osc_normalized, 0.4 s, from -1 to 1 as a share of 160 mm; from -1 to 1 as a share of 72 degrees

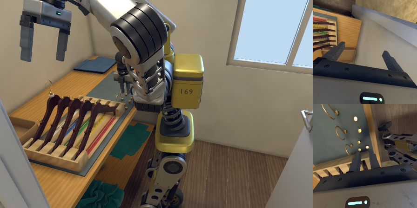R 265 -296 502, -1 0 -100, -97 25 1, 24. L 302 305 957, 19 35 -92, 12 92 37, 110. Base. Camera -26 798 1166, 8 -83 -56, -99 -10 0

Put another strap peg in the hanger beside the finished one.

[-0.018, 0.111, -0.291, 0.004, -0.003, 0.041, 0.56, 0.000, 0.000, 0.000, 0.000, 0.000, 0.000, -1.00, 0.000, 0.000, 0.000]
